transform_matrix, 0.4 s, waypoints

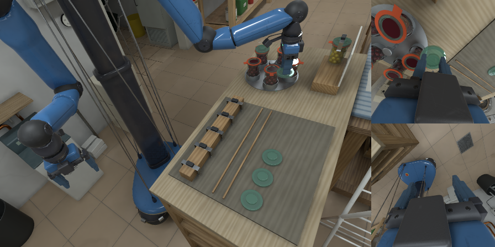R 315 -288 135, 0 0 -100, 0 -100 0, 94. L 372 592 140, 0 0 -100, 77 -64 0, 34. Base. Camera 871 -75 719, -65 23 -73, 51 84 -19
right matrix: 1.000 -0.001 0.002 0.315 -0.001 -1.000 0.001 -0.288 0.002 -0.001 -1.000 0.135; gripper: 0.094
left matrix: 0.636 0.772 0.003 0.372 0.772 -0.636 0.000 0.592 0.002 0.003 -1.000 0.140; gripper: 0.034
base: 0.000 0.000 0.000

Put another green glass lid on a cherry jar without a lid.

right matrix: 1.000 -0.001 0.002 0.315 -0.001 -1.000 0.000 -0.288 0.002 0.000 -1.000 0.135
left matrix: 0.398 0.917 -0.004 0.275 0.917 -0.398 0.001 0.698 -0.001 -0.004 -1.000 0.148; gripper: 0.000
